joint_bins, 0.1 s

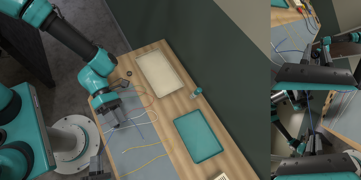R joints 38 30 126 65 76 71, 377 -298 84, 32 94 -7, 53 -24 -81, 4. L joints -26 47 102 99 49 83, 509 -221 165, 7 -98 -18, -64 -18 74, 28. Camera 528 -335 686, 16 34 -93, 89 -45 -1

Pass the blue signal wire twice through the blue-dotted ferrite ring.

128 128 128 128 128 128 43 128 128 128 128 128 128 3
